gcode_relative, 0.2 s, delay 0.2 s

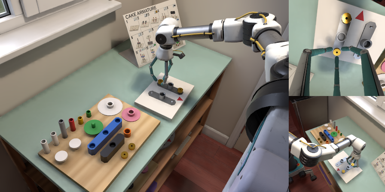R 528 -571 53, 0 0 -100, 17 98 0, 34, tips 0 -23 199, 20 12 200, -21 12 199. Base. Camera 86 277 830, 39 -62 -69, -81 -58 7

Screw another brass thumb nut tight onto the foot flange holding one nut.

G91 G1 X0.2 Y-0.2 Z-0.6 A0.1 B0.0 C23.1 S34.4
